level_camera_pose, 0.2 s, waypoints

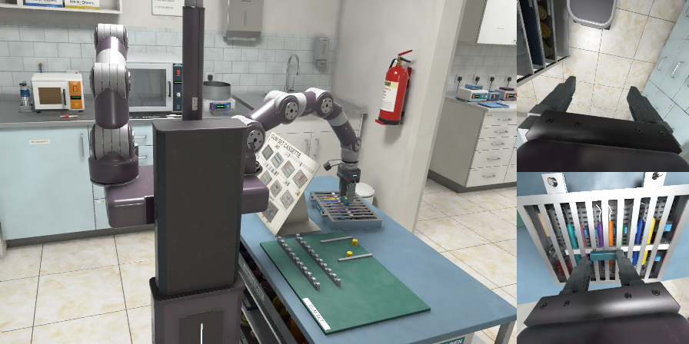R 400 694 1588, 6 100 1, -31 1 95, 49. L -452 577 1446, 0 100 0, -93 0 -36, 94. Base. Camera 776, 2 36 93, 100 -7 0
R600674647506600501469501595049 L387644612500600500407500464094 B500500500

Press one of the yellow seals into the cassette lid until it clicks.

R600670641505600500455502589040 L387644611500600500407500464094 B501500500
